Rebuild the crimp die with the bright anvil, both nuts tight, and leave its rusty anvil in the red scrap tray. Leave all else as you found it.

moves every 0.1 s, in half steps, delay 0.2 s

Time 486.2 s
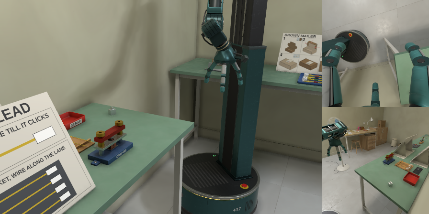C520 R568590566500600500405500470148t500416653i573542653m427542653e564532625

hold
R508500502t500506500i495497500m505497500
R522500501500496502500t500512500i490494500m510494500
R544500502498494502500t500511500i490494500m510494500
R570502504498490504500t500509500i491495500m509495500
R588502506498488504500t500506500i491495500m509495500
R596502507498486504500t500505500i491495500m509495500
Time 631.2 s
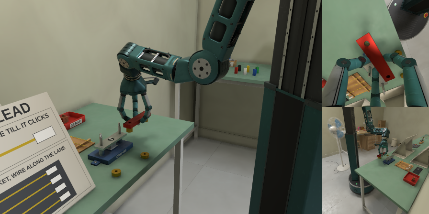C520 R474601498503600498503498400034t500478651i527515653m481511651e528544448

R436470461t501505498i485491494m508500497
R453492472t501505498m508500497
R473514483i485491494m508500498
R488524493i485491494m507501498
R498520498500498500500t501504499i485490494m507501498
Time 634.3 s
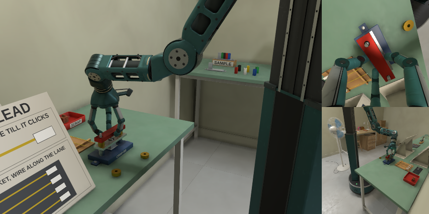C520 R456609487504600498504498400045t500471652i530518653m476514652e516539448

R518446495498490500500i499499500
R536462490498480500500
R553486485498470500500
R573516480496458502500
R583540478496452502500
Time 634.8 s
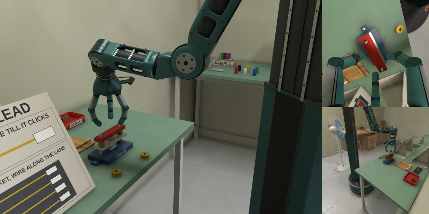C520 R461599485503600497515497401061t500462653i534520652m466519653e526544445

R587552476496450502500
R583556478496452500500
R567560483496460500500
R547560488498472500500
R526552493498484500500
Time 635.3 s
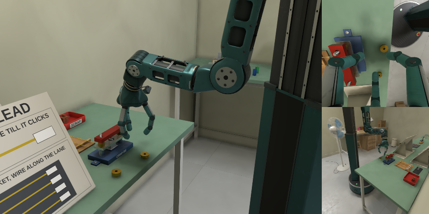C520 R483610479504600495555494417061t500462653i534519652m466519653e550549437

R510540495
R502522500
R500506500
hold
hold
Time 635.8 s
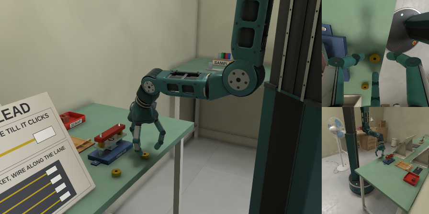C520 R488621478504600494564493423061t500462653i534519652m466519653e553549435

R500512498502498502500t500503500i498499500m503498500
R500524496t500509500i493496500m508496500
R500530496500498500500t500512500i490494500m511494500
R498526498500498500500t500513500i490494500m511494500
R500516500t500513500i489494500m511494500
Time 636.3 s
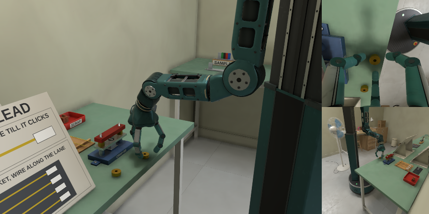C520 R488625477504600495565494424047t500469653i528516653m472516653e553549435

Rt500506500i490494500m507496500
Rt500505500i495497500m505497500
Rt500502499i499499499m502499499
Rt500506498i495497497m506496497
Rt500508496i491495495m510494494
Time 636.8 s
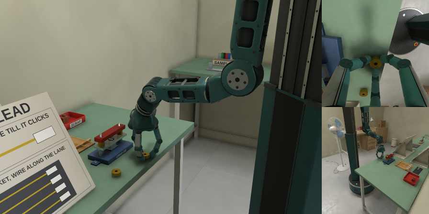C520 R488627477504600495565494424026t500480653i519511653m481511653e552549436

Rt500508496i490494495m511494495
R500500500t500507497i492495496m508495496
hold
R500498500t500506498
R498484500
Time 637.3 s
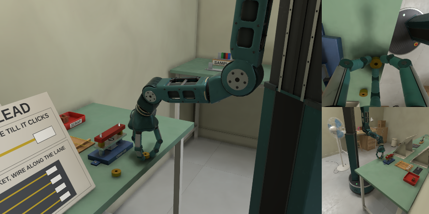C520 R488627477504600495565494424024t500481652i519511652m482510652e552549436

R496464502
R485440513500498500500
R469424528500496500500
R450420543500494500500
R439426551500494500500t500508497i491494496m509494496
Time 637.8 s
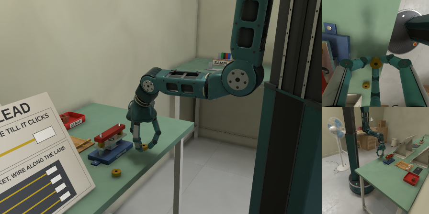C520 R484615480503600496566494425024t500481653i519511652m482510652e551549436

R435432555500492498500t500509496i490494495m510494495
R435436555500492498500i489493495m511493495
R444444547500494500500i489493495
R458458536500496500500i489493495
R473484523i489493495
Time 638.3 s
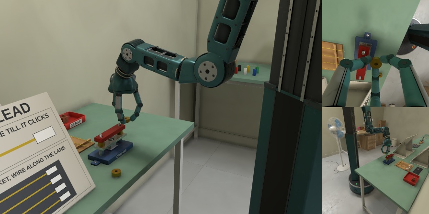C520 R468597494504600496571494430024t500481652i519511652m482510652e533545448

R487504511500498502500
R496508504
R500504500
hold
hold
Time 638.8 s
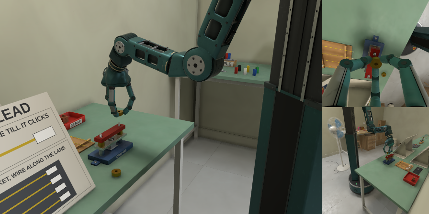C520 R464596497504600496572494431024t500481652i519511652m482510652e529544451

R500514500
R498530500500500498500
R498532500
R498524500
R500520500
R502518500500502500500
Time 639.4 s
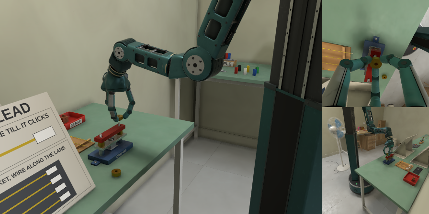C520 R464602498505600496572493431024t500481652i519511652m482510652e529544451

R500510500500514502500
R500502500500532500500
R502502500500566500500
R502502500500596498500
R504502500500610498500
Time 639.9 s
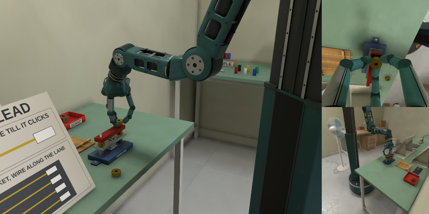C520 R464605498504600495559494419024t500481652i518511652m482510652e527543451

R504502500500612500500
R504502498500612500500
R502500498500612498500
R502500498500612498500
R502502498500612498500
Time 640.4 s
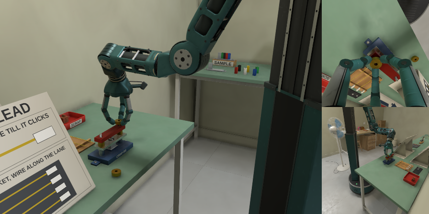C520 R464605498497600494462493408024t500481652i518510652m482510652e516538455

R502502498498612500500
R502500496498612500500
R500500496498612500500
R500502496498610500500
R500500496500612500500
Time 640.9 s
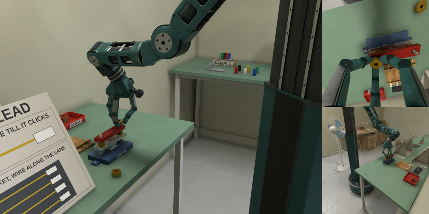C520 R465605498493600500401493486024t500481652i518510652m482510653e506528464

R500500498500612500500
R498502498498612500500
R498502498498612500500
R498500498498612502500
R498502498500612502500
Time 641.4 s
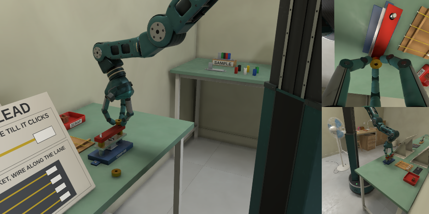C520 R465605497496600506438493578024t500482652i518511652m482510652e507525471

R498502500500612502500
R498502500500612502500
R498502500502612502500
R498502500502612502500
R498502502502612502500
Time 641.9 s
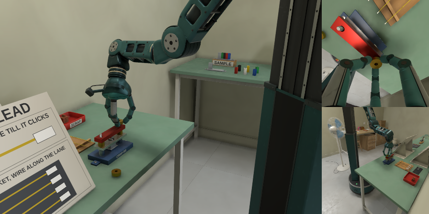C520 R464605497503600506536494593024t500482652i519511652m482510652e519535466

R498502502502614502500
R498502502502614500500
R500502502502612500500
R500502502502610502500
R500502502504602502500
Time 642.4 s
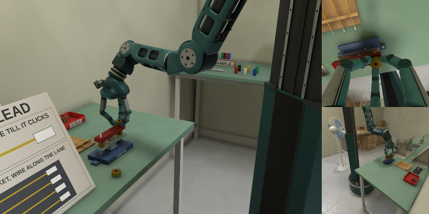C520 R464605497507600500599493515024t500482652i519511652m483510652e528542456

R500500502504568502500
hold
hold
hold
R500500500502500498500t500505498i494496497m506496497
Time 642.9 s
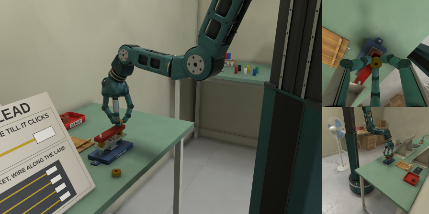C520 R464605497505600496590494456024t500482652i519511652m483510652e530544452

R502500500502498498500t500501500i499500500m501500500
R502498500500486500500t500499500i501500500m499500500
R502496502500468500500t500498500i501501500m499501500
R504498500500436500500i502501500m498501500
R502498500500406500500t500498500i502501500m498501500
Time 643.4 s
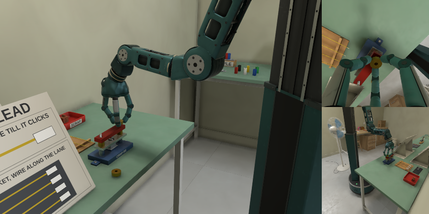C520 R464605497506600497593494463027t500480653i520512653m481511653e530544453

R500500500500392500500t500492499i506503500m494504500
R500500502500388500500t500492499i504502500
R498498502500388500500
R498498502498386500500t500498500
R500500500498388500500
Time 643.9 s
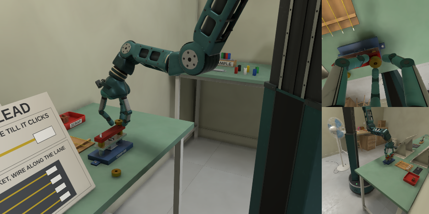C520 R465605497506600504587493550041t500471652i525514653m476514653e524539461

R500498500498388500500
R500498500500388500500
R500498500500388500500
R500500500500388498500
R500500500500388498500
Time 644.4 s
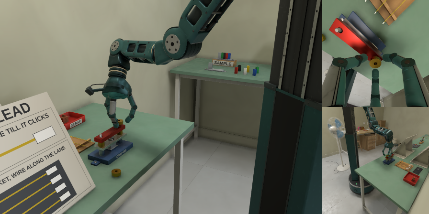C520 R465605497499600507500493600042t500470652i525514653m475515653e512530470

R500500500500390500500
R498498500500390500500
R500498500500388498500
R500498500500388500500
R500500500500388500500
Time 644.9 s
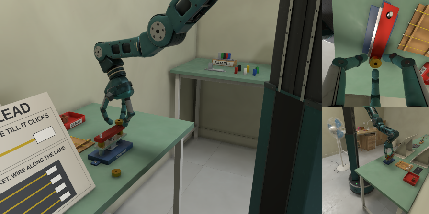C520 R464605498494600503414493551042t500470652i525514653m475515653e504524469

R498502500502388500500
R498500500502388500500
R500500498502388500500
R500500498500388500500
R500502500500388500500
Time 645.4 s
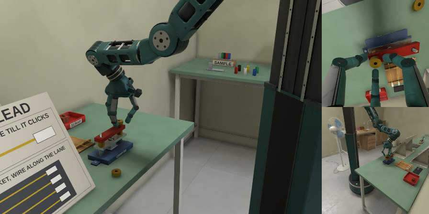C520 R464604498494600496413493451042t500470652i525514653m475515653e510533459

R500500500500388502500
R500500498500388502500
R500500500500390502500
R502502500500390502500
R502502500500390502500
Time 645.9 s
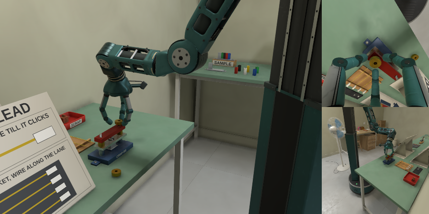C520 R464604497501600493499493400042t500470652i525514653m475515653e523541452

R500500500502396502500
R498498500502434502500
hold
R502502500500496500500
hold
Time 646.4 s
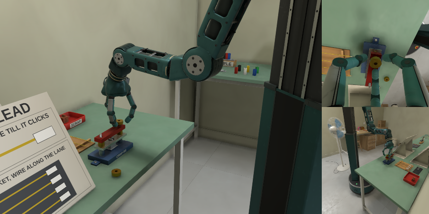C520 R464604498505600496571494430042t500470652i525514653m475515653e529544451

hold
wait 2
R500500500498500500500t500504501i495497500m505497500
R500502498t500510501i490494500m510494500
R500500498498500500500t500512500
R500500498498502500500t500506500i495497500m505497500
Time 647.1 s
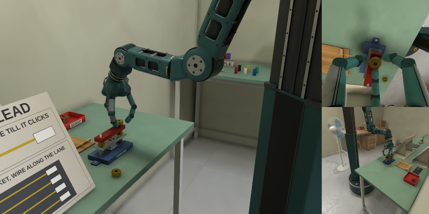C520 R464605498504600495572494431038t500472653i523513653m477514653e529544451

R500500500500514500500t500503499i497498499m502499499
R500500500500532500500t500506497i492496496m506496496
R500500498500566500500t500509495i488493493m511494494
R500500498500596500500
R500500498500610500500t500510496i488493494m512493494
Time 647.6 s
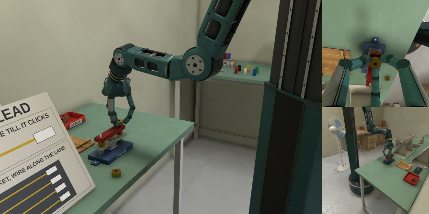C520 R465605498503600494559493419025t500479653i518510653m482510653e528543451

R500498498500612500500t500511496i487493494m513493494
R500498498500612498500i486492493m514492493
R500498498500612498500t500511495
R500498498500614498500
R500498498500614498500
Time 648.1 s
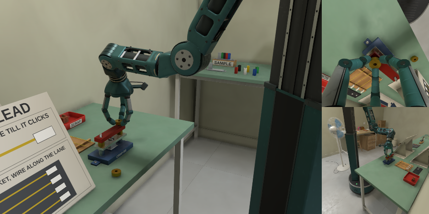C520 R465605497496600493463492407023t500479652i517510652m483510652e517538454

R500498500500612498500
R500498500498612498500
R500498500498612500500
R500498500500612500500
R500498500500612500500
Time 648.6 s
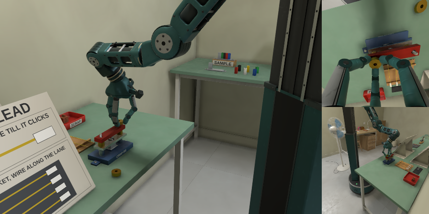C520 R464605497493600500401493486023t500480652i517510652m483510652e506528464

R500498500498612500500
R500498500498612500500
R500498500500612500500
R500498500500612500500
R500498500500612500500
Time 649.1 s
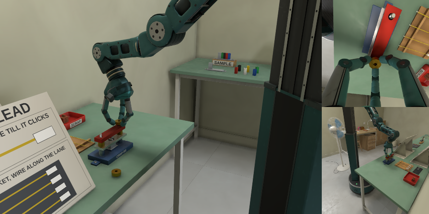C520 R464605497496600506438493578023t500480652i517510652m483510652e507525470

R500498500500612502500
R500498500500612502500
R500498500500612502500
R502500500500612502500
R502500498502612502500
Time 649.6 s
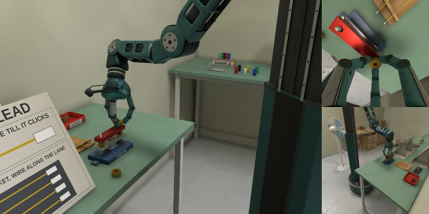C520 R464605498504600506537493593023t500480652i517510652m483510652e518534467

R502498498502614500500
R502500498502612500500
R502500498502612502500
R502498498502610502500
R500498498502604500500t500510496i486493493
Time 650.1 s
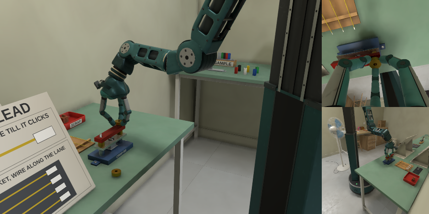C520 R464605498508600499599493515023t500480652i517510652m483510652e528542456

R500498498504568500500i485493493
Ri485493493
Ri485493493m514493493
R498498498502500500500i485493493m514493493
Ri485493493m514493493
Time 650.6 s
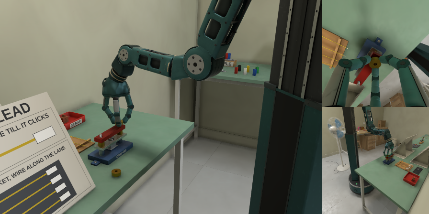C520 R464605498506600496589493456024t500479652i517510652m483510652e530544453

Ri485493493m514493493
Rt500508496i488494494m512494494
Rt500503499i495498498m504498498
R500496498502498500500t500499500i501500500m499500500
R500496498502486500500t500499500m499501500
R500496498500468500500t500498500i501501500m499501500
R500498500500436500500t500498500i501501500m498501500
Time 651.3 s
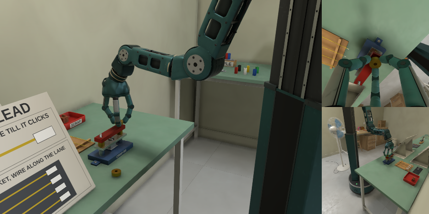C520 R464605497505600496590493457027t500478653i519511653m482510653e530544452

R502500500502408500500t500495500i504502499m495503500
R500500500502392500500t500494500i506504499m494504500
R500500502500388500500
R498498502498388500500i503502500
R500498500498388500500
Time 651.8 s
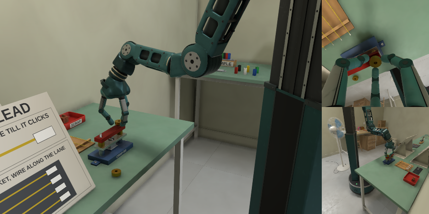C520 R464605497507600502596493529038t500472653i523514652m477513652e526541459

R500500500500388500500
R500500500500388500500
R500498500500388500500
R500498500500388498500
R500500500500388498500
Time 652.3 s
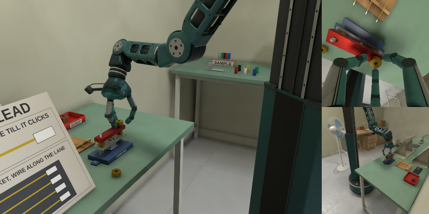C520 R464605497502600507523493597042t500471653i525515652m475514653e515532468

R500500500500388498500
R500500500500390498500
R498500500500388500500
R500498500500388500500
R500498500500388500500
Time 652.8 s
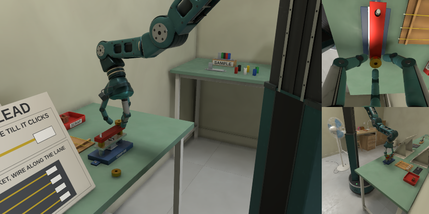C520 R464605498495600505428493569042t500471653i525515652m475514653e505524469

R500500498500388500500
R500500498502388500500
R500500500502388500500
R500500500502390500500
R500500500502388500500
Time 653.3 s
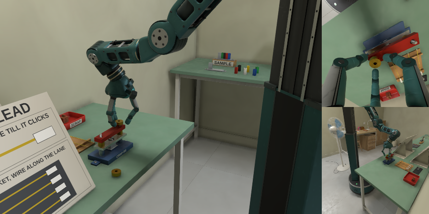C520 R464604497493600498404493472042t500471653i525515652m475514653e508531460

R500502500500388500500
R500502500500388500500
R500500500500388500500
R502500498500388502500
R502500498500390502500
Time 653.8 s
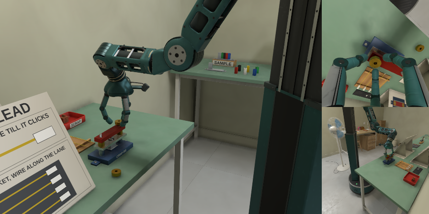C520 R464605497498600493477493403042t500471653i525515652m475514653e520540453

R500500500500390502500
R500500502500396502500
R500500502502430502500
R500500500502472502500
hold
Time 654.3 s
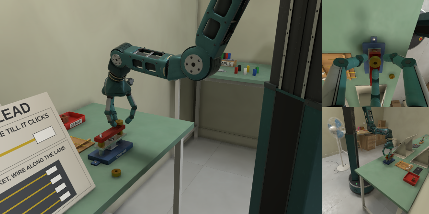C520 R464605497504600494567493426042t500471653i525515652m475514653e529544451

hold
R500500500
hold
Rt500505500i496498500m504498500
R500502500t500511500i491495500m509495500
R500502500500500498500t500507500i495497500m505497500
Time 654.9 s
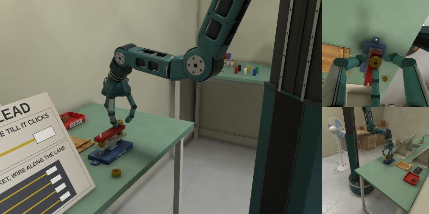C520 R464605497504600495572494430042t500471653i525515652m475514653e529544451

R500502500t500505498i494497498m506496498
R500500500500504500500t500501500i498499500m501499500
R500500500500518500500t500502499i498499499m502499499
R502500500500540500500t500506498i494496497m507496497
R502500500500574500500t500510496i488493495m513492494
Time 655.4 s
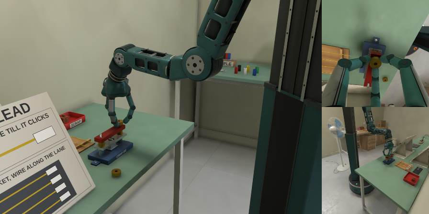C520 R464605497504600495570493428027t500479652i519511652m481511653e529544451

R502500500500600500500t500512495i487493494m514492493
R502500500500612500500
R502500500500612500500
R502500500500612498500
R502500500500612498500m513492493
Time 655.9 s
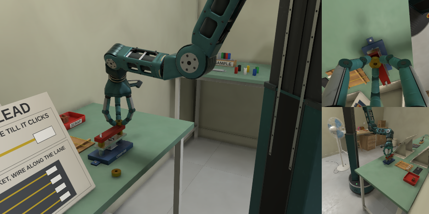C520 R464605497499600493497493400024t500480652i517510652m482510652e521541452

R500500498500612500500
R500500498500612500500
R500500498498612500500
R500500498498612500500
R500498498498612498500
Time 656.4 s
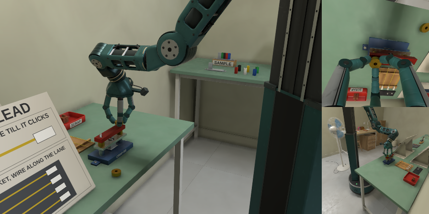C520 R464605498493600498412493452023t500480652i517510652m482510652e508531460

R500498498498612498500
R500500498500612500500
R500500498500612500500
R500498500500612500500
R500500500500612500500m513491493
